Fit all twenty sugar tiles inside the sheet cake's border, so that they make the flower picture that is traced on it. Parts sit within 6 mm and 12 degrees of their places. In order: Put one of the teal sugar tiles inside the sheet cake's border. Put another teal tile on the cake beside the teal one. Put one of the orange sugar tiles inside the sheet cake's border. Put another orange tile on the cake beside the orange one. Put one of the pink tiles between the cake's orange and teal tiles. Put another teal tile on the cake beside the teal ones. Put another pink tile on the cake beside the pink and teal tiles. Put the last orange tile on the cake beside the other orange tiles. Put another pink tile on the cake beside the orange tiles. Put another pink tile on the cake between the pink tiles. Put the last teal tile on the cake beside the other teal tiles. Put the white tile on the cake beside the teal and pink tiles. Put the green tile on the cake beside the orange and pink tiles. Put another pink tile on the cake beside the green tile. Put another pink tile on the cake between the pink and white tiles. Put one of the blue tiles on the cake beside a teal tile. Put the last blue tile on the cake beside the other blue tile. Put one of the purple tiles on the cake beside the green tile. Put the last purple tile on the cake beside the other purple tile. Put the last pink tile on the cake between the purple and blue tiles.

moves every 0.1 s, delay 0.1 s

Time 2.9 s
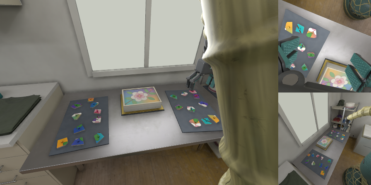C535 R580582378499600500403499477112e517465295 E487535

hold
B505500500
B517500500
B532500500
B545500500
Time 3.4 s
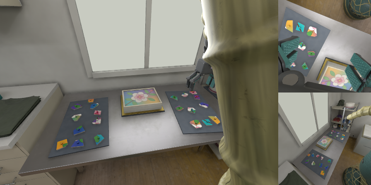C534 R580581378499600501403499477112e518465294 E487535

B552500500
B552500499
R500499499 B547500499
B536500500
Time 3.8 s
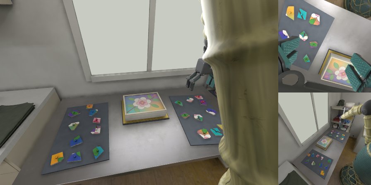C535 R580582378499600500403499477112e518465292 E487535

B519500500
B506500505
B501500517
B500500534
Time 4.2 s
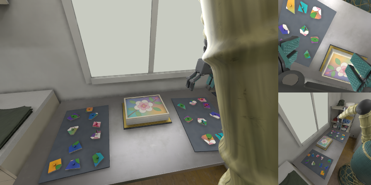C535 R580582378499600500403499477112e518465295 E487535

R496501503 B500500549
B500500560
B499500567
R499499499 B499500570
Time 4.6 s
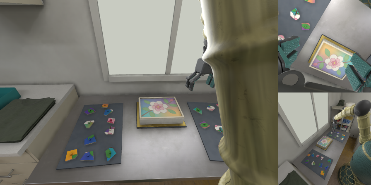C535 R579582378499600500403499477112e519465294 E487535

B500500569
B500500561
B500500550
B500500537
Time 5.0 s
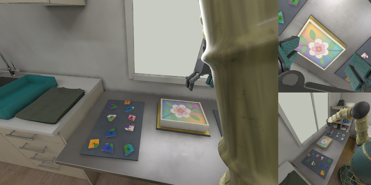C535 R579582378500600500403499477112e519465294 E487535

R502499498 B500500521
hold
R502500499
hold
